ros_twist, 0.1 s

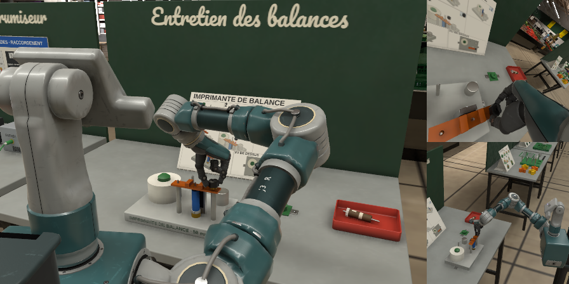R 582 -117 146, 1 0 -100, 48 -88 0, 14, tips 15 27 124, 16 68 125, 7 45 63, -10 43 56, -22 41 51. Base. Camera -319 -221 572, 94 11 -33, 11 -99 0

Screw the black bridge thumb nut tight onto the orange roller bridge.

twist: {linear: {x: -0.007, y: -0.004, z: 0.007}, angular: {x: 0.05, y: 0.07, z: 1.74}}
gripper: {position: 0.015}
thumb: {thumb_x: 0.000, thumb_y: 0.000, thumb_z: 0.000}
index: {index_x: -0.005, index_y: 0.016, index_z: 0.003}
middle: {middle_x: 0.000, middle_y: 0.000, middle_z: 0.000}
ring: {ring_x: 0.000, ring_y: 0.000, ring_z: 0.000}
little: {little_x: 0.000, little_y: 0.000, little_z: 0.000}
cmd_vel: {linear: {x: 0.000, y: 0.000}, angular: {z: 0.00}}
